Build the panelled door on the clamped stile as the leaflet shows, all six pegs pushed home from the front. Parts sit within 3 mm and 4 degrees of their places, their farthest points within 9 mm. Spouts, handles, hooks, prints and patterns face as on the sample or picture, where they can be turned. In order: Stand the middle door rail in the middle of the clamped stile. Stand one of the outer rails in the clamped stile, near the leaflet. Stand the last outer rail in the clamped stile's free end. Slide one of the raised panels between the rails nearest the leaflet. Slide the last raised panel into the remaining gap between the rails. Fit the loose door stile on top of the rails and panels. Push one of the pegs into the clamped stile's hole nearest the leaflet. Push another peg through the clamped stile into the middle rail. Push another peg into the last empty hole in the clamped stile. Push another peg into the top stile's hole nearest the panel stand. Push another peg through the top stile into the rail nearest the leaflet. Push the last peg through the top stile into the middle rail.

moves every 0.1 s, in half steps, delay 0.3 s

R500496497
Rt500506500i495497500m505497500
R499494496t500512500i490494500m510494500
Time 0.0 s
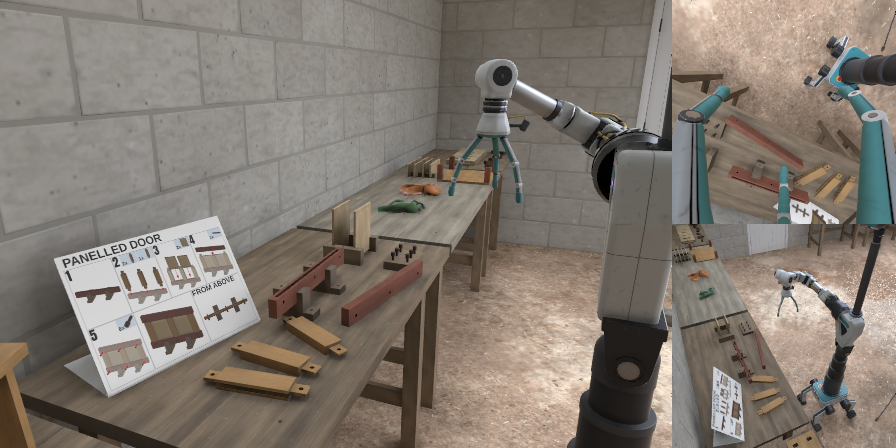C516 R599569577500600500455500411175t500404700i583548700m417548700e677536587

Rt500512500i490494500m510494500
R499494496t500511500i491495500m509495500
Rt500511500i490495500m510495500
Rt500511500i491495500m509495500
Rt500511500i491495500m509495500
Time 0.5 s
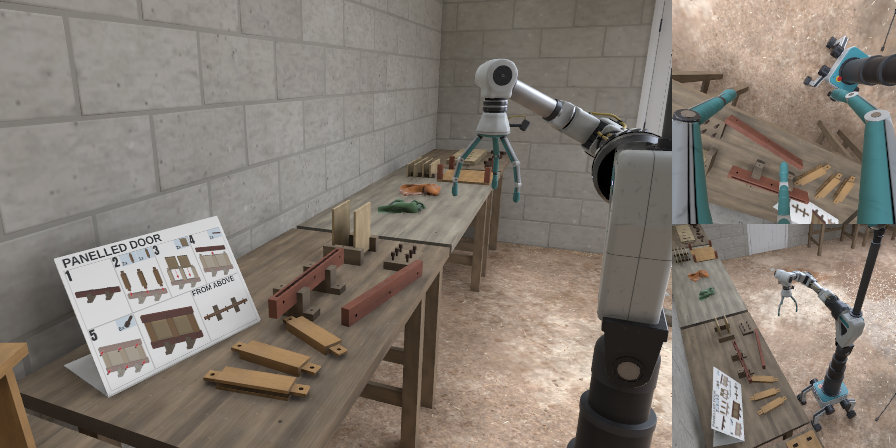C516 R599568577500600500455500411156t500416700i573542700m427542700e677536587

Rt500511500i491494500m509494500
Rt500511500i491494500m509494500
Rt500511500i490494500m510494500
Rt500511500i490495500m510495500
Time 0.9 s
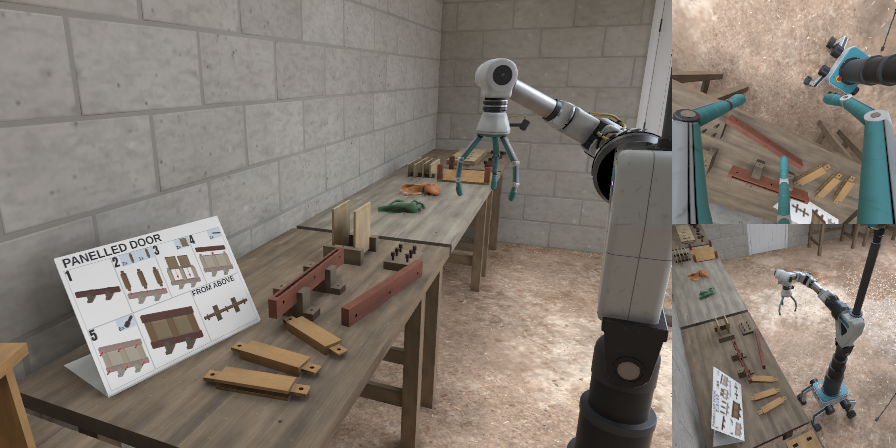C516 R599568577500600500455500411129t500430700i562536700m438536700e677536587

Rt500511500i490495500m510495500
Rt500505500i493496500m507496500 B499504496
Rt500501500i500499500m500499500 B498512487
Rt500501500i498499500m502499500 B497524476
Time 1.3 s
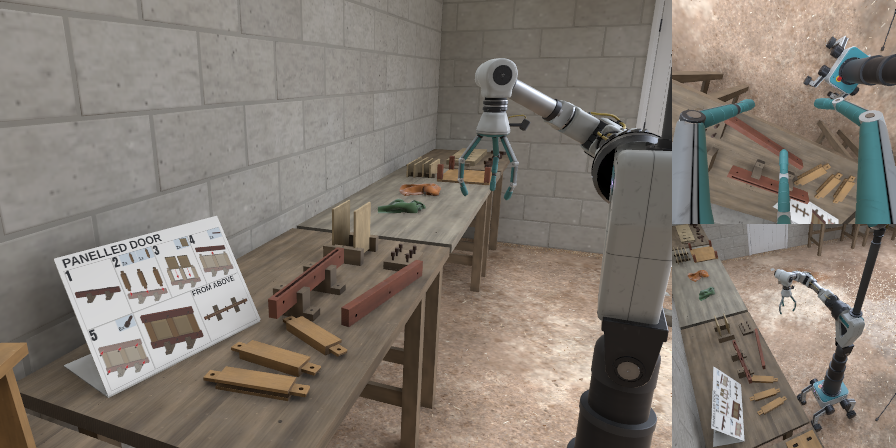C516 R599568577500600500455500411100t500445700i549528700m451528700e677536587

Rt500515498i482490497m518490497 B496536464
Rt500501500i499500500m501500500 B495546454
Rt500499500i501500500m499500500 B495554446
Rt500493501i508505501m492505501 B495559439
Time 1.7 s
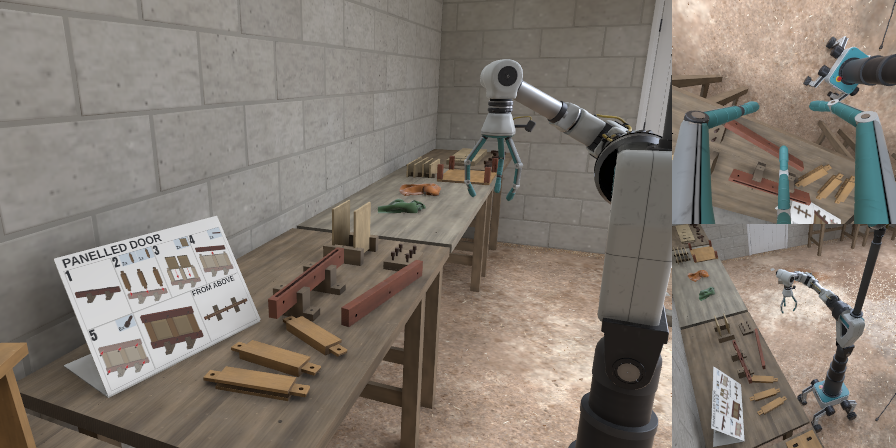C516 R604569573499600499450499413085t500452700i543525700m457525700e681537576

B495563434
R507496496i502501500m498501500 B494565432
B494566432
B495564433
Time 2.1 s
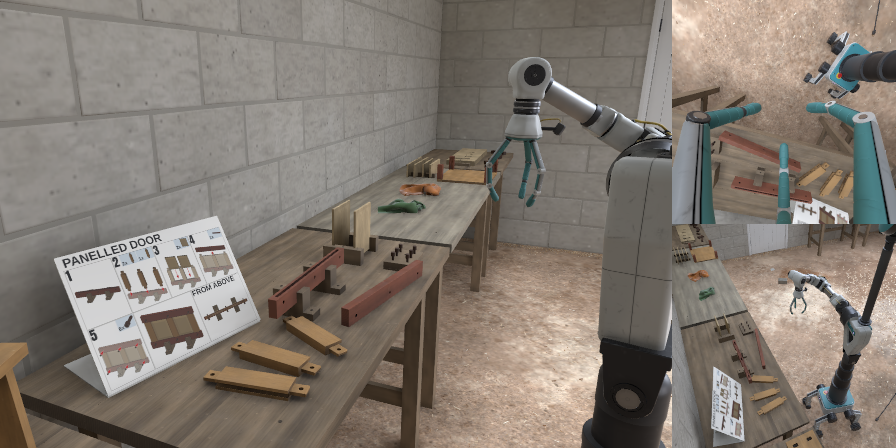C516 R612568555498600500439499421079t500454700i540523699m460523699e689538551

B495560437
B495554443
B495547451
B496538461
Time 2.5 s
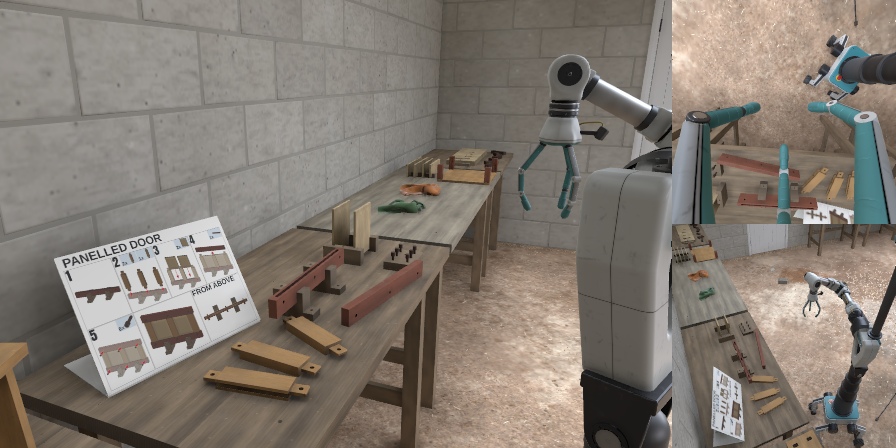C516 R623568529499600500424500435083t500452700i542524699m458524699e698537510

B497528471
B498516483
hold
hold
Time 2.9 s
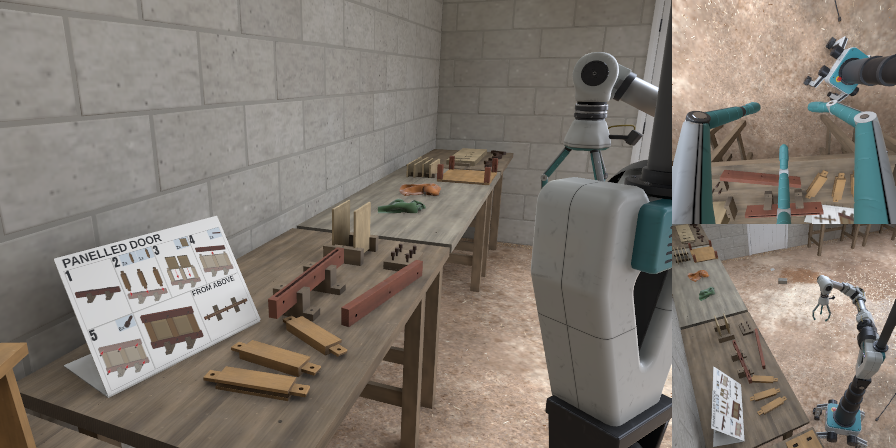C516 R627568509500600500415500448083t500452700i542524699m458524699e699536478

hold
hold
hold
hold
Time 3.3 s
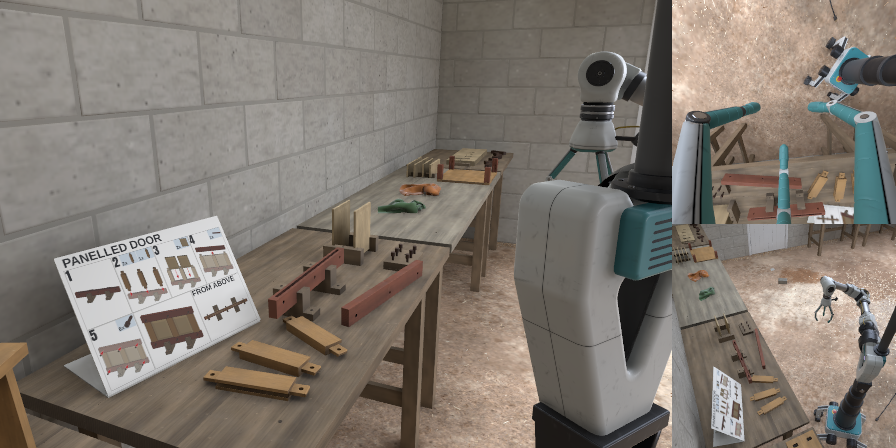C516 R628568506500600500413500450083t500452700i542524699m458524699e700535471

hold
hold
hold
hold
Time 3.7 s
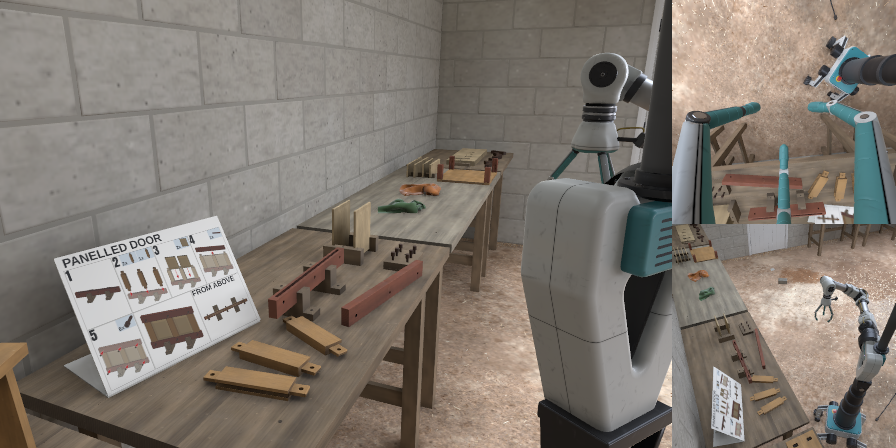C516 R628568506500600500413500450083t500452700i542524699m458524699e699536472

hold
R496496498
R492498499498500501500
R484498503498498504500
R474500507497496508500
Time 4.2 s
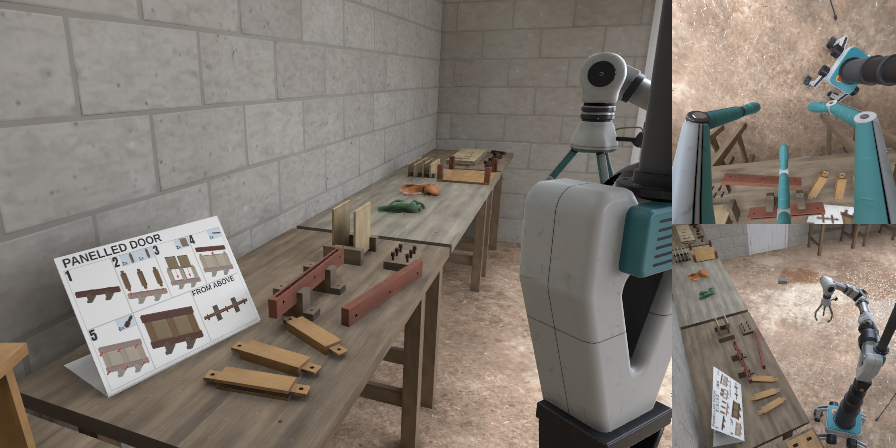C516 R628568506500600500413500450083t500452700i542524699m458524699e698536472

R461502510495494512500
R448502513492492515500e483518523
R435502516489490518500e472526532
R422500520487488519500e461526541
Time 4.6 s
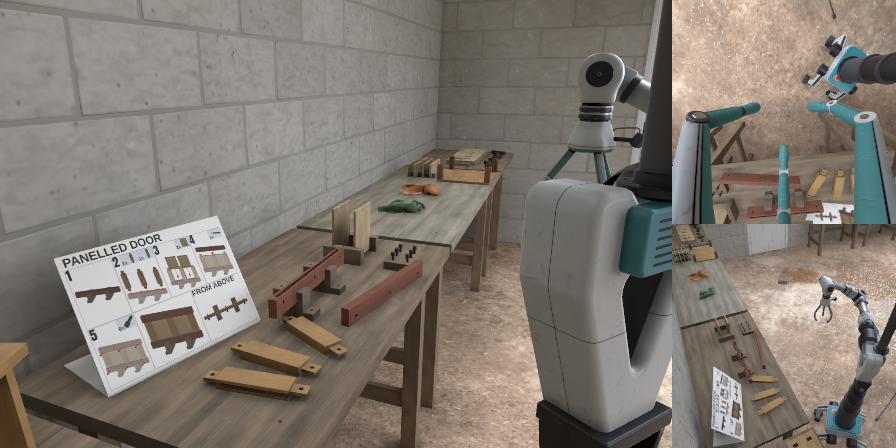C516 R626568507498600499414498449083t500452700i542524699m458524699e697538474

R409500520487486522500e450532549
R395496519487484522500e433530557
R381492518486482523500e420528564
R368486516484478522500e410522567
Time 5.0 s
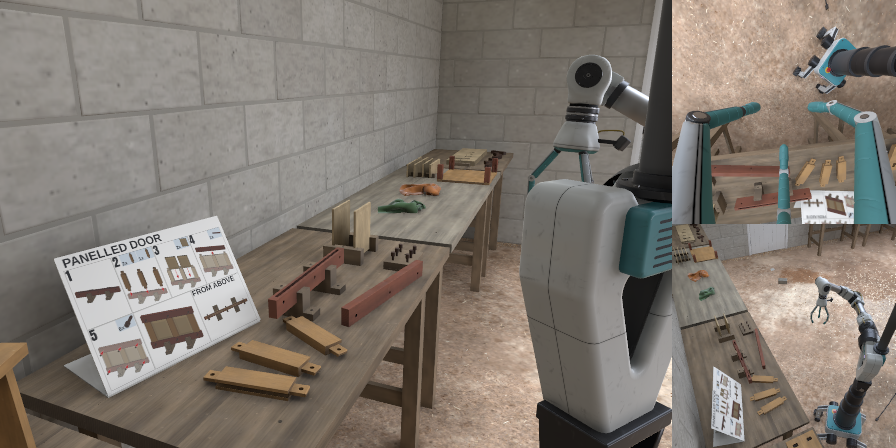C516 R616569509489599493417487445083t500452700i542524699m458524699e692542480

R356480511484476522500e400514568
R345472504487474519500e387506568
R336464496489472518500e373494567
R328458484490470513500e363482562
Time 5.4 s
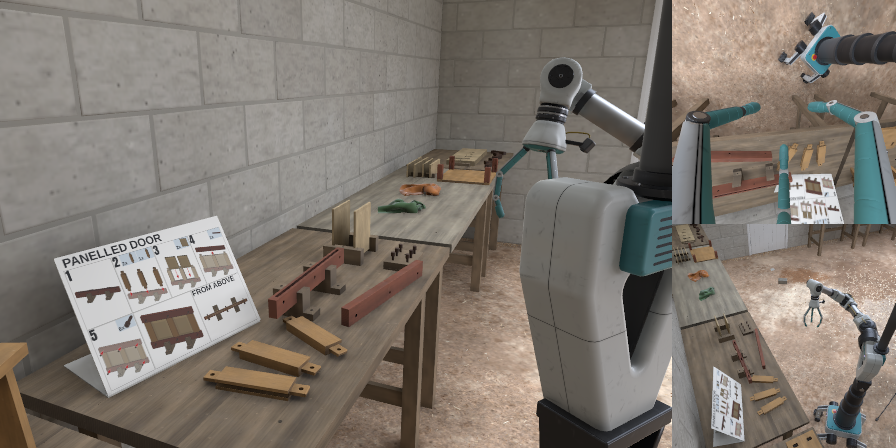C516 R595568513477595481427470438083t500452700i542524699m458524699e674548494

R323452475491468511500e351464557
R321446464494468508500e348450547
R320442454498470504500e343440535
R324440443501470502500e342428522
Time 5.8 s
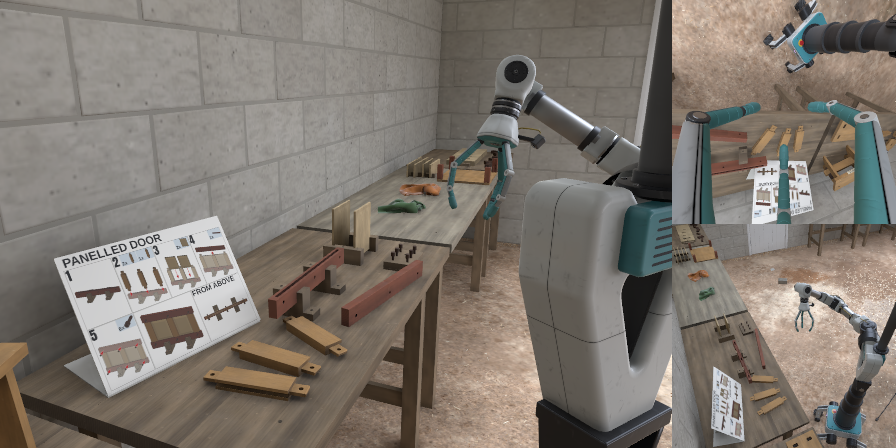C516 R568562512472591470441460430083t500452700i542524699m458524699e651545506

R329440433506472498500e341420508
R337440424509474495500
R344442418513476494500e350400479
R355448414516478491500e359398465
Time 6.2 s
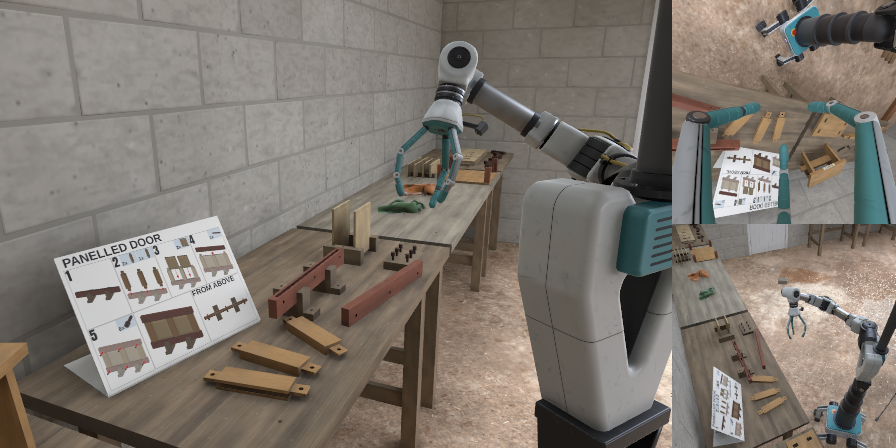C516 R543555507476590464453457423083t500452700i542524699m458524699e631538510

R365450413519480491500e370398453
R377454413521484490500e377402443
R389460417523486490500e387404433
R401466419525488492500e400414430
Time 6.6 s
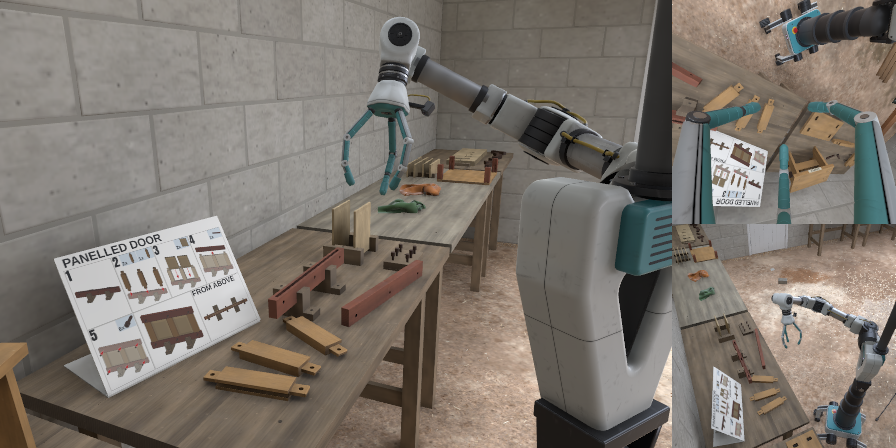C516 R514545493486593467465464414083t500452700i542524699m458524699e599518506

R411470424525490492500e409422425
R422472430525492495500e420430426
R431476438525494495500e429440427
R442480445523496496500e441448432
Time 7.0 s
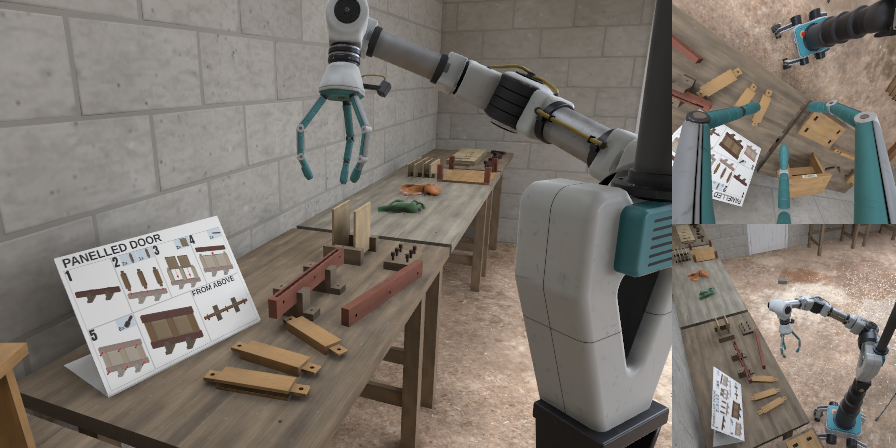C516 R498540483493597477470476408083t500452700i542524699m458524699e584506498

R451484452520498496500e449458438
R460486460519498497500e459466446
R468488469514498498500e466474455
R476490476511498498500
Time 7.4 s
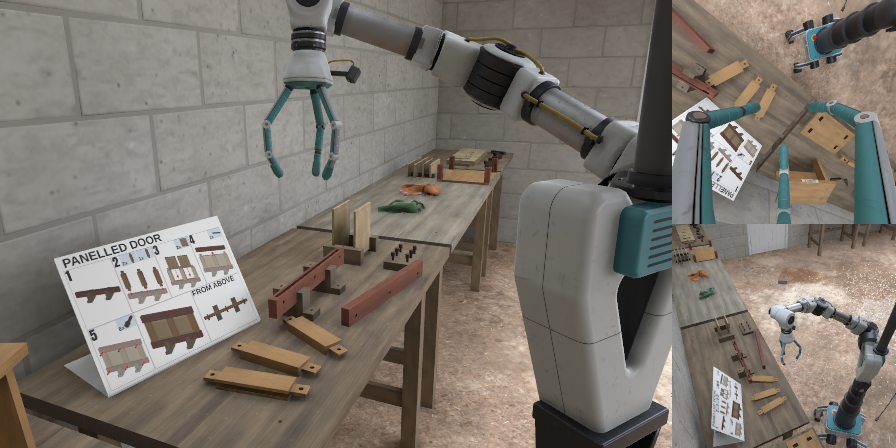C516 R487536473498599490473489404083t500452700i542524699m458524699e572495486

R486494483
R492496488
R496498493
hold
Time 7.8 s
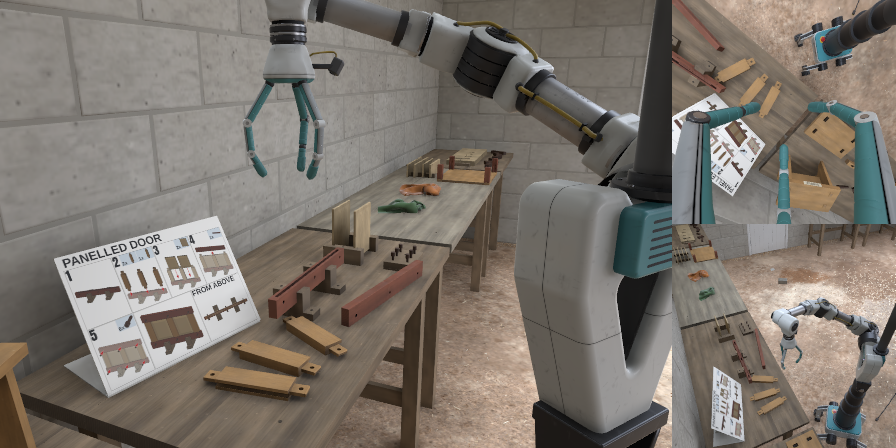C516 R481534469500600499474499403083t500452700i542524699m458524699e565490477

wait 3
R499498496
R498496494
hold
R499498493
hold
